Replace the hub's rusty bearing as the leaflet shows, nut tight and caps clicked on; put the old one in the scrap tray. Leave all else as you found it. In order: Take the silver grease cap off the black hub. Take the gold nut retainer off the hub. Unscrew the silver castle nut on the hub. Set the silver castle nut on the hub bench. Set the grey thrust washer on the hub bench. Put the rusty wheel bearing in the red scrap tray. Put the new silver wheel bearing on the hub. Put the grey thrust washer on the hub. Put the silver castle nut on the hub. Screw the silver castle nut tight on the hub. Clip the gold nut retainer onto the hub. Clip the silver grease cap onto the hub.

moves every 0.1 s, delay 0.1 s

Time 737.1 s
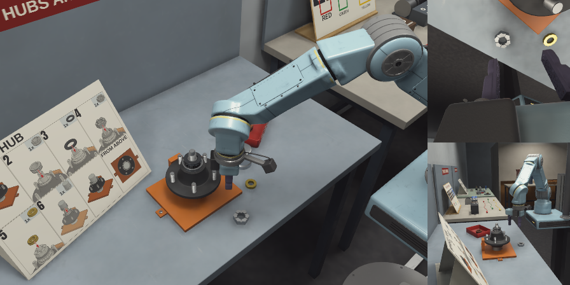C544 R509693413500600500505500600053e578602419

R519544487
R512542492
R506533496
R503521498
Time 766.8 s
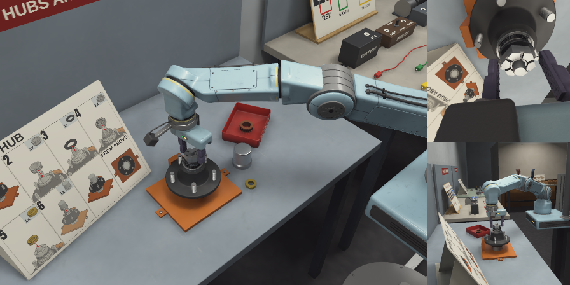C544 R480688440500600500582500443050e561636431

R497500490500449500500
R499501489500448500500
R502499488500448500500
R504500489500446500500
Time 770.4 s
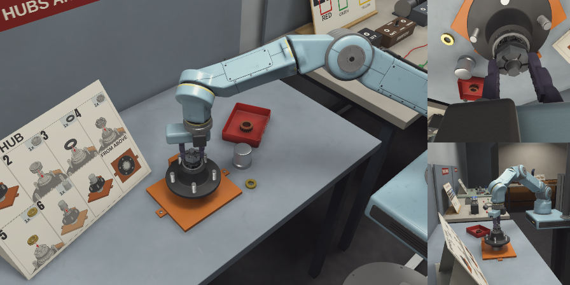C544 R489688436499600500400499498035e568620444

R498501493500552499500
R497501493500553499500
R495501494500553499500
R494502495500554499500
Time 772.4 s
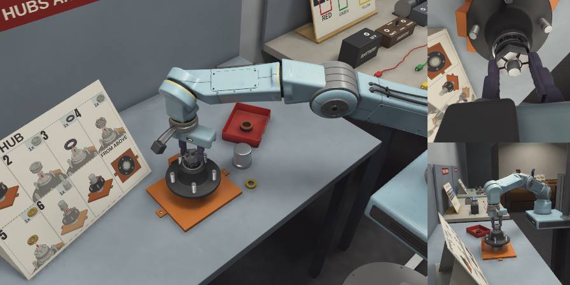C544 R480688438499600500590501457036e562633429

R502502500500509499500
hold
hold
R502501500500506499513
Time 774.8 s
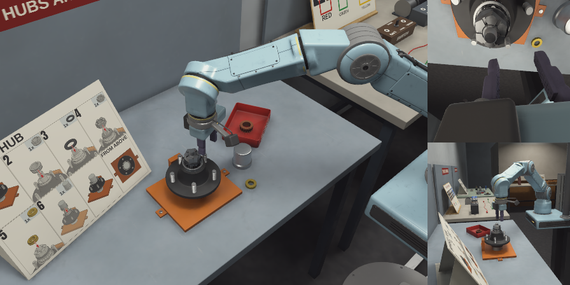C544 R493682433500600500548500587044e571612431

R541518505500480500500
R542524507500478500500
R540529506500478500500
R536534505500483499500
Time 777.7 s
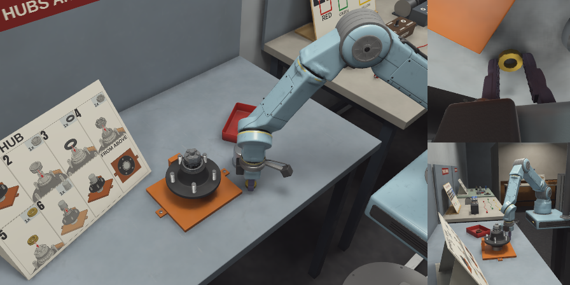C544 R524723439500600500505500600030e574609440

R499481500
R498467499
R495456499
R489451498
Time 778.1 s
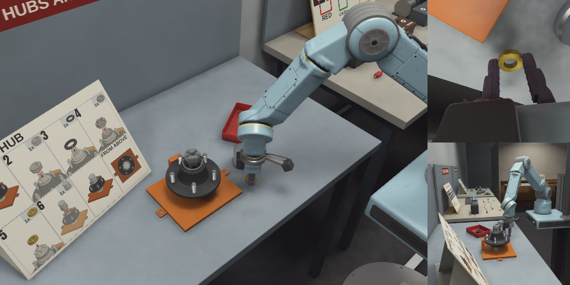C544 R523715439500600500505500600030e578604440

R483451497
R476453496
R470456495
R463463494
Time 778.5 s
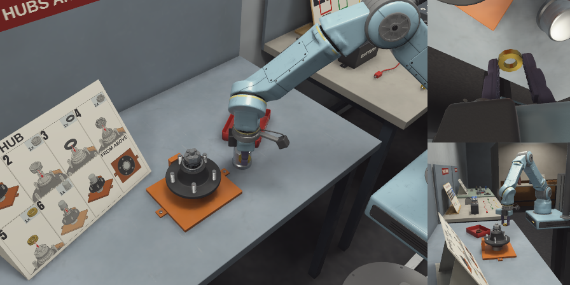C544 R517694438500600500505500600030e583596439

R459469493
R458478493
R459486493
R462494494
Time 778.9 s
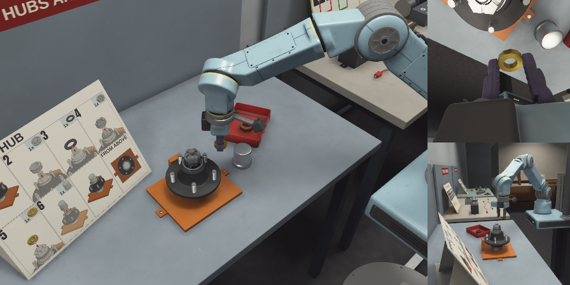C544 R500679435500600500505500600030e577604436

R465502494
R472509496
R484511498
R495509500
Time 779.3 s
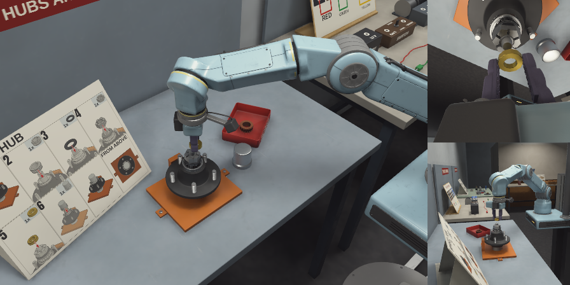C544 R485679432500600500505500600030e566621432

hold
hold
hold
R500502500
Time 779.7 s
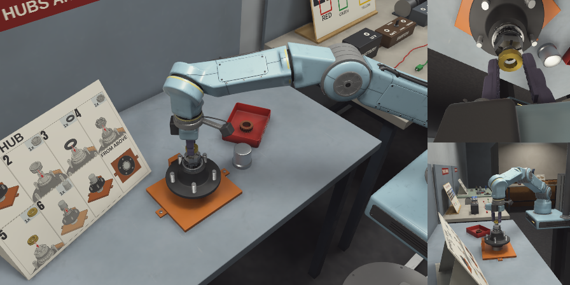C544 R484681432500600500505500600030e565624432

R500504500
R500507500
R500510500
R500513500
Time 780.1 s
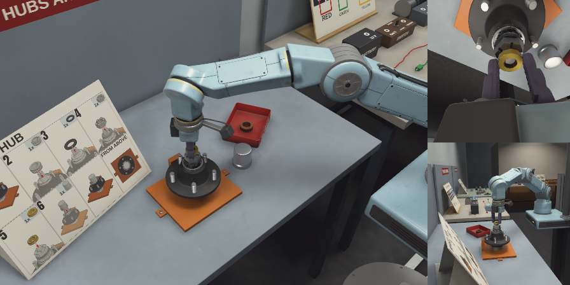C544 R484683432500600500505500600030e565624432

R500513500
R500514500
hold
R500505500
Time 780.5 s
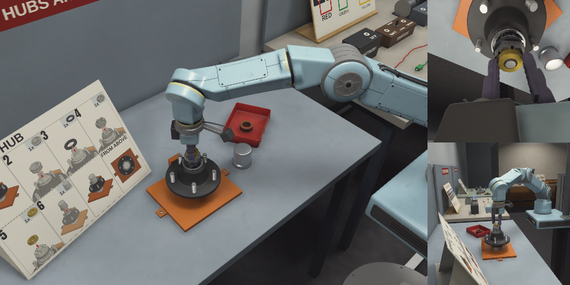C544 R484685433499600501505499600030e565624432

R500497500
R500496500
hold
hold
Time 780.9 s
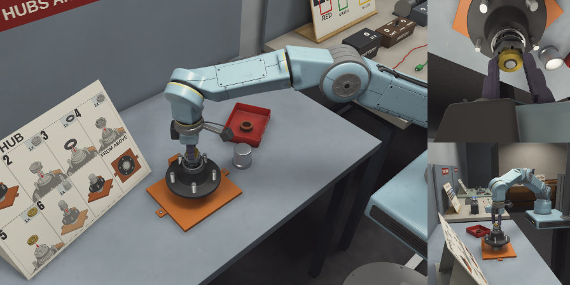C544 R484685433500600501505499600030e565624432

R499496500499499500513
hold
R500498501500500500500
hold
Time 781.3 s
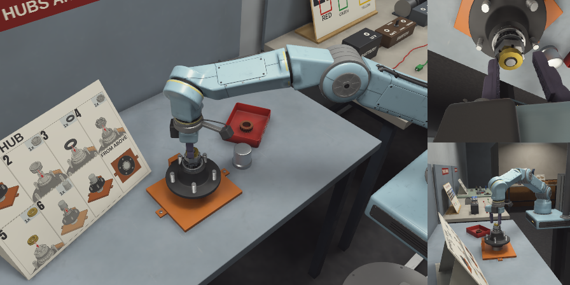C544 R484684432500600500504500600043e565625432

R501497499
R500491497
R506488501500500500522
R518490510
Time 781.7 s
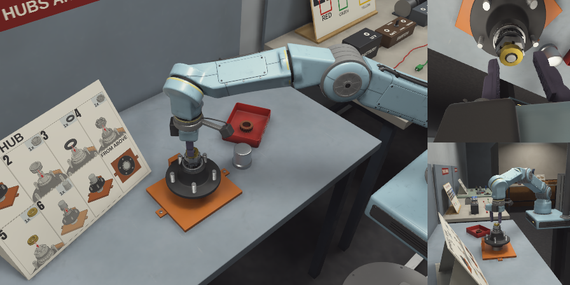C544 R484681432500600500505500600043e565624432

R530495519
R536502524
R539510526
R540515527
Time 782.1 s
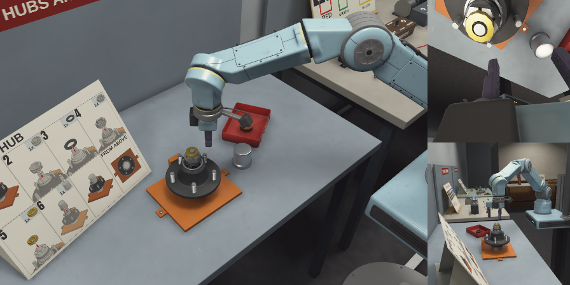C544 R497681440500600500505500600065e574609437

R540519526
R539524525
R536529524
R529534520
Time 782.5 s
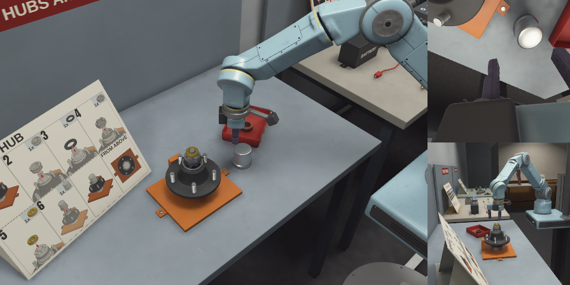C544 R514690451500600500505500600065e583598445

R521534514
R512528508
R505519503
R501509501
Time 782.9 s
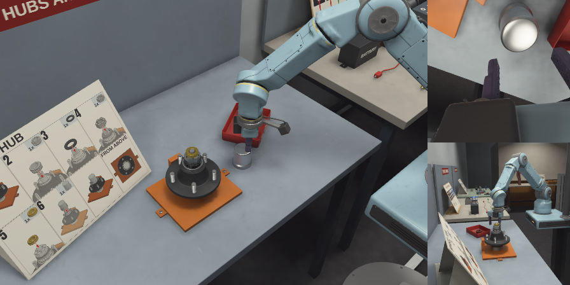C544 R522703457500600500505500600065e584599450

hold
hold
hold
R498507500
R496515500
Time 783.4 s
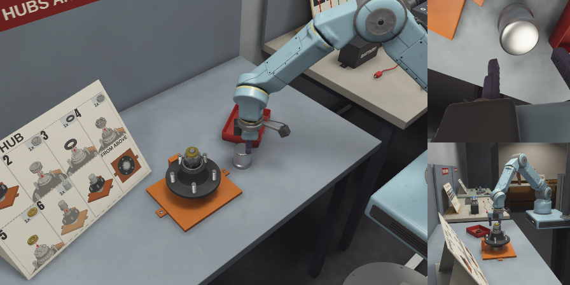C544 R522705457500600500505500600065e583600450

R494525501
R493530501
R494528500
R495520500
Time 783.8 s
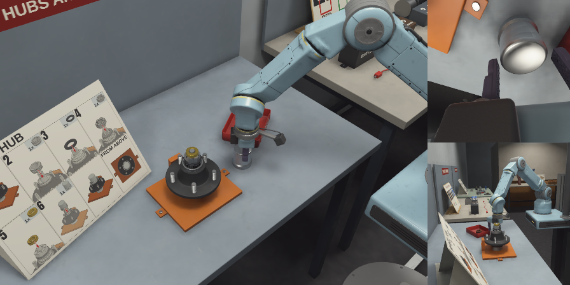C544 R520714457500600500505500600065e578607451

R497509502
R499503504
hold
hold
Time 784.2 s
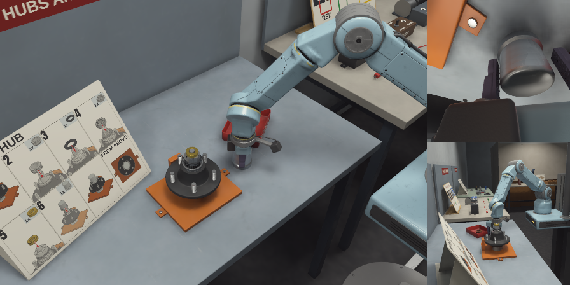C544 R519720458500600500505500600065e575611452

R500500500500500500460
R500500500500500500460
R500500500500500500460
R500500500500500500460
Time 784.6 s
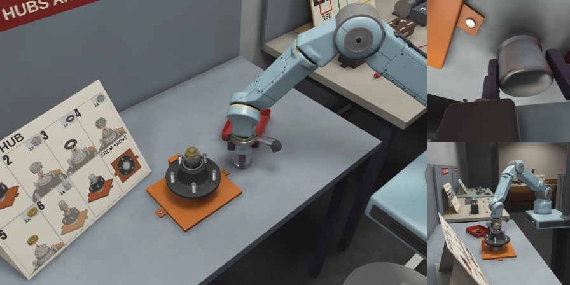C544 R519720458500600500505500600053e575611452

R500500500500500500490
R500500500500500500490
R500498500500500500490
R500490500
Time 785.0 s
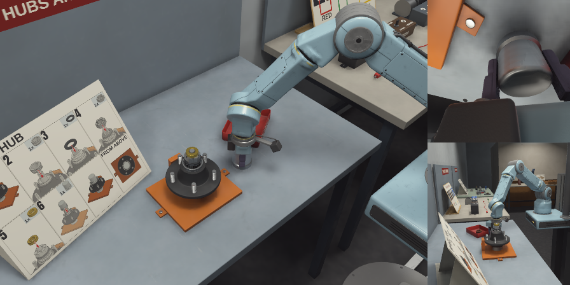C544 R519720458500600500505500600052e575611452

R500480499
R496466497
R491455493
R485451488
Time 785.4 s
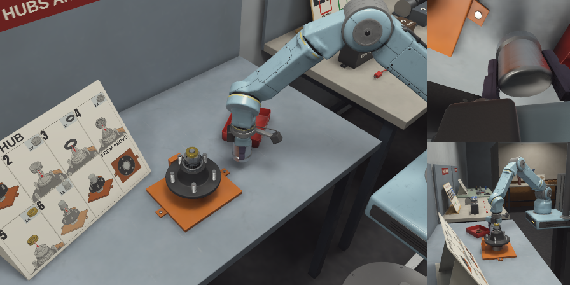C544 R517709457500600500505500600052e578606451

R481452484
R475455480
R472458476
R468463473
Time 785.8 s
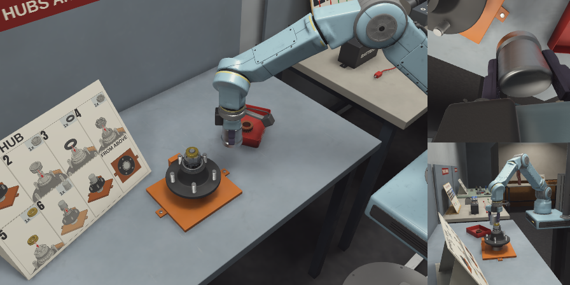C544 R508688450500600500505500600052e581600445

R466468472
R466474472
R466480472
R469492474
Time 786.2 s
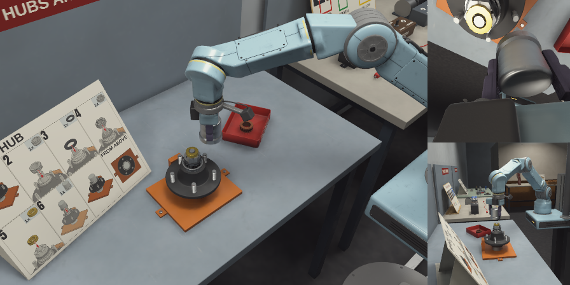C544 R494675438500600500505500600052e575607437

R473506478
R481517485
R492524493
R499522499
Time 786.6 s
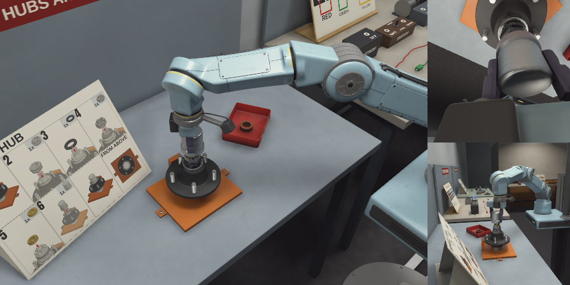C544 R484678429500600500505500600052e566623430

R500516501
R500510501
R500504500
hold
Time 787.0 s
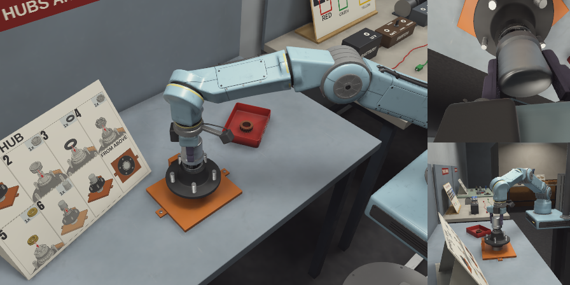C544 R484684430500600500505500600052e565624431

hold
R500501500
R500506500
R500512500
R500513500
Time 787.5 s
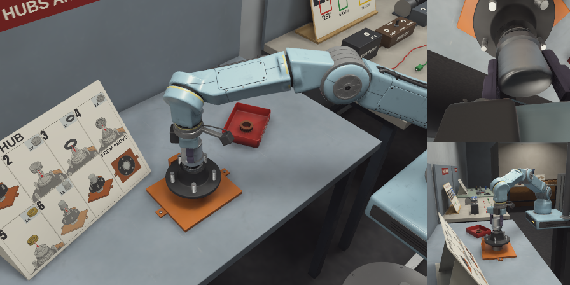C544 R484686430500600500505500600052e565625431

R500509500500499500500
R502504500500492500500
R504502500500485500500
R504500500500482501500
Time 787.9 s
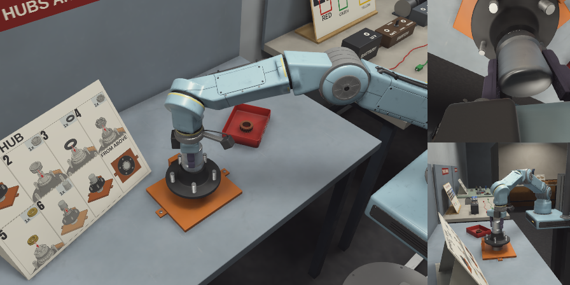C544 R485690430500600500496500600052e564626431

R504499500500482501500
R504499501500482500500
R503500501499483500500
R502500501499490500500
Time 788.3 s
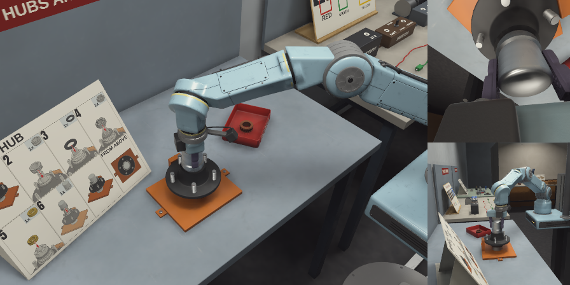C544 R486689430500600500470500595052e566622433

R501500500500497500500
hold
hold
R500503500
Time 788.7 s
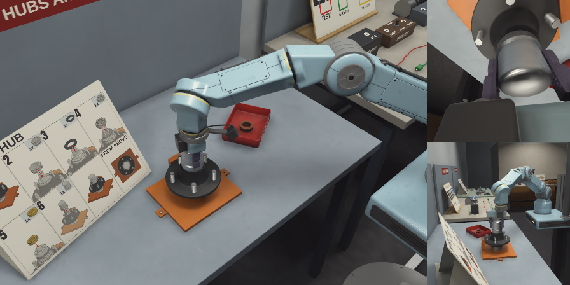C544 R487689430500600500464500593052e566622434

R500506500
R500509500
R500509500
R500511500
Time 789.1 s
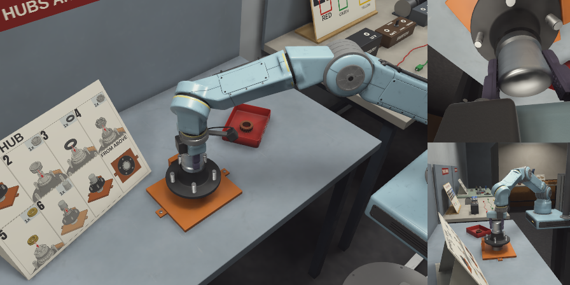C544 R487691430499600500464499593052e566622434

R500511500
R500504500
R500497500
R500495500
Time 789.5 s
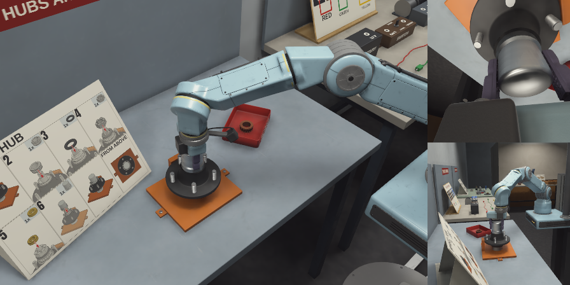C544 R487691430499600501464499593052e566622434

hold
hold
R500495500500500499512
hold
hold
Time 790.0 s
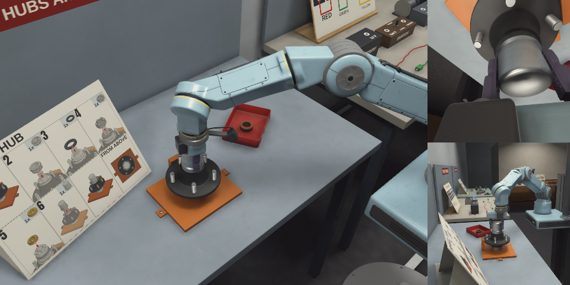C544 R487691430499600500464499593055e566622434

hold
R501497499
R502489497
R501479497
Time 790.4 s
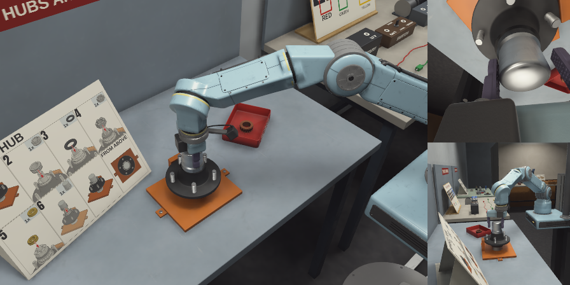C544 R487689430500600500464500593064e566622433

R500469498
R504469499500500500507
R511476499
R517480500
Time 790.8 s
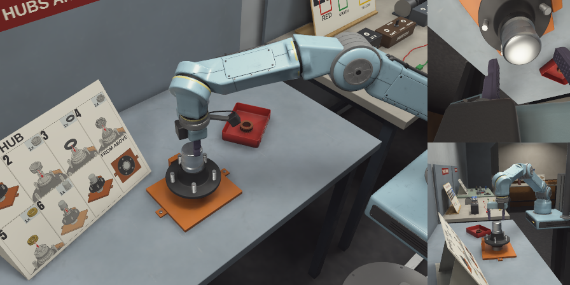C544 R488677429500600500464500593071e568617432

R521479500
R521479499
R516484499
R509491500
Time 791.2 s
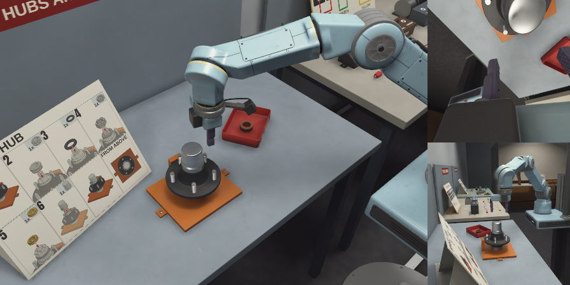C544 R497668428500600500464499593071e576605433

R504497500
hold
hold
hold
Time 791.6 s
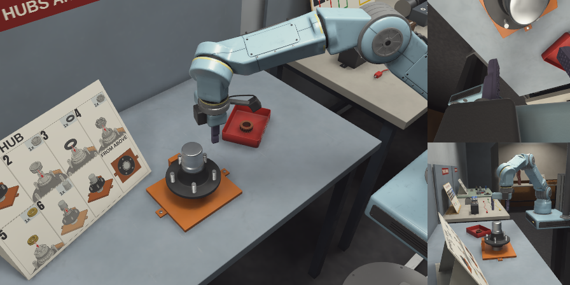C544 R498667428500600500464500593071e578602433

hold
hold
hold
hold
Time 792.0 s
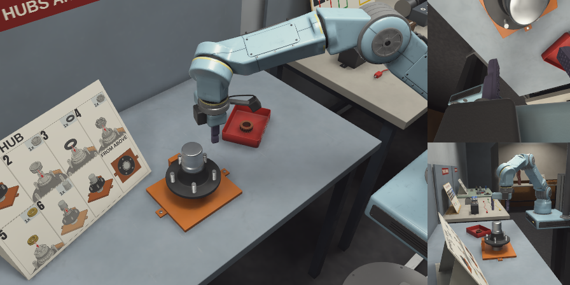C544 R498667428500600500464500593071e578602433

hold
hold
hold
hold
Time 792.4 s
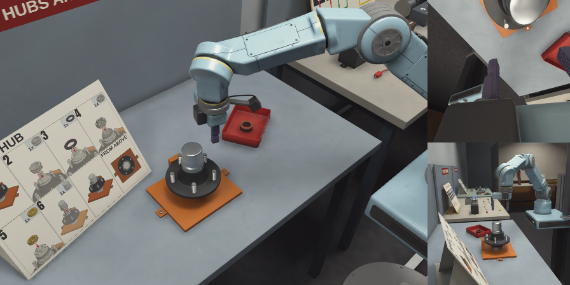C544 R498667428500600500464500593071e578602433

done
